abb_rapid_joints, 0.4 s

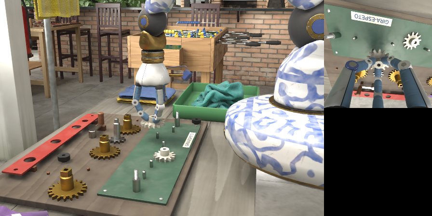R joints 2 31 -10 123 12 27 -91, 432 -66 95, 0 1 -100, 34 94 0, 15, tips 0 -13 146, 14 9 146, -14 8 146. Torso joints 569. Base. Camera 170 784 397, 26 -92 -30, -96 -27 0
MoveAbsJ [1.9,31.0,-9.6,123.0,11.5,27.1,-90.6], vmax, fine, tool0;
g_MoveTo 15.2;
Set_thumb [0.0,-13.5,146.3];
Set_index [14.3,8.6,146.3];
Set_middle [-14.4,8.4,145.9];
Set_torso [569.0];
Set_base [0.0,0.0,0.0];

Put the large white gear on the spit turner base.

MoveAbsJ [5.6,33.6,-8.5,123.6,11.8,24.0,-93.7], vmax, fine, tool0;
g_MoveTo 0.7;
Set_thumb [0.0,-0.2,139.6];
Set_index [-2.1,-1.2,136.3];
Set_middle [0.3,0.1,137.2];
